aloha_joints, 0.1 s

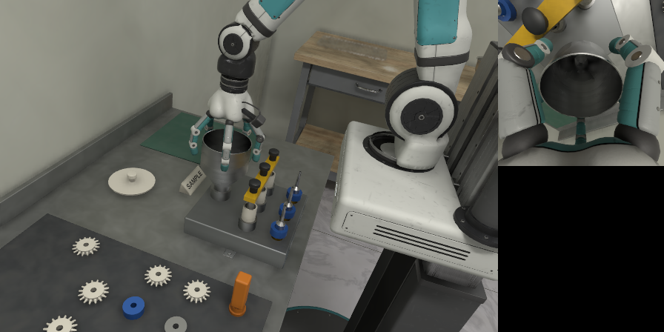R joints 2 9 135 0 37 0, 423 -10 190, -1 0 -100, 100 -3 -1, 132, tips 0 -74 146, 71 -23 147, 43 60 147, -44 60 147, -70 -23 147. Torso joints 734. Base. Camera 228 718 638, 15 -83 -54, -95 -27 15
[0.030, 0.156, 2.351, -0.001, 0.641, -0.002, 0.84, 0.000, -0.074, 0.146, 0.071, -0.023, 0.147, 0.043, 0.060, 0.147, -0.044, 0.060, 0.147, -0.070, -0.023, 0.147, 0.734, 0.000, 0.000, 0.000]

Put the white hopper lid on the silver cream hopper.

[0.030, 0.132, 2.348, -0.001, 0.666, -0.003, 0.84, 0.000, -0.074, 0.146, 0.071, -0.023, 0.147, 0.043, 0.060, 0.147, -0.044, 0.060, 0.146, -0.070, -0.023, 0.147, 0.734, 0.000, 0.000, 0.000]
